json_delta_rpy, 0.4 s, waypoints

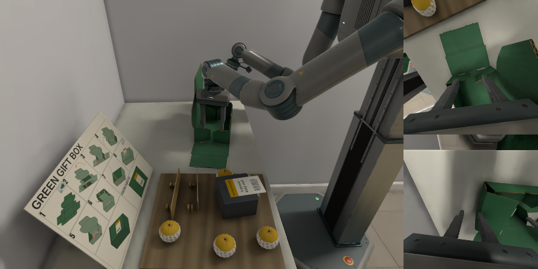R 544 -314 91, 40 17 -90, 14 96 24, 42. L 582 -51 85, 0 0 -100, 96 -28 0, 71. Base. Camera 635 897 689, 0 -83 -56, -100 1 -1

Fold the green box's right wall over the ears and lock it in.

{"right": {"position": {"x": 22.0, "y": 38.5, "z": 12.0}, "rotation": {"roll": 9.2, "pitch": -9.5, "yaw": -4.2}, "grip": 0.61}, "left": {"position": {"x": -1.0, "y": 4.3, "z": -21.2}, "rotation": {"roll": 0.2, "pitch": 0.0, "yaw": 0.2}, "grip": 0.56}, "base": {"forward": 0.6, "left": 0.3, "turn_left": 0.1}}
